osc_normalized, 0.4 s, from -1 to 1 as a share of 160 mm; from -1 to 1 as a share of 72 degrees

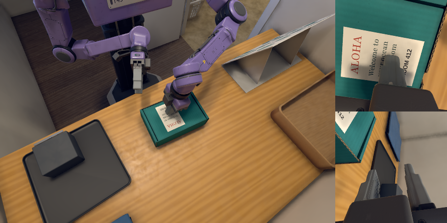R 399 -115 146, 87 -42 -24, 22 -11 97, 40. L 507 -34 83, 0 -20 -98, -100 1 -1, 0. Base. Camera 748 -216 713, -35 25 -90, 46 89 7

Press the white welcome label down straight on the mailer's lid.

[0.000, 0.000, 0.000, 0.000, 0.000, 0.000, 0.14, -0.156, -0.001, 0.034, 0.000, 0.000, 0.000, 1.00, 0.000, 0.000, 0.000]
